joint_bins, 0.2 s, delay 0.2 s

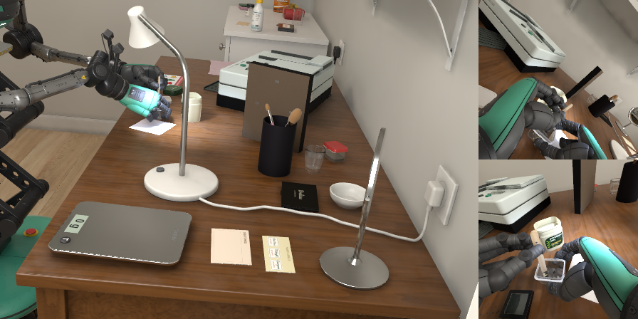R joints 27 25 -52 105 -1 -47 96, 509 46 19, 21 68 -70, 96 -28 2, 32, tips 15 21 124, 24 67 125, 7 68 125, -10 43 56, -22 42 51. L joints -4 24 -23 116 -31 -15 130, 505 68 91, 55 -82 -18, -83 -55 -4, 0, tips 16 -42 124, 24 -54 125, 6 -54 125, -11 -43 56, -22 -42 51. Torso joints 220. Base. Camera 737 -1382 529, 1 91 -41, 100 3 9

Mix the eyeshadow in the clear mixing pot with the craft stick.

128 128 128 128 128 128 128 46 128 128 128 128 128 128 128 128 128 128 128 128 128 128 128 125 118 134 121 123 145 128 0 128 128 128 128 128 128 128 128 128 128 128 128 128 128 128 128 128 128 128
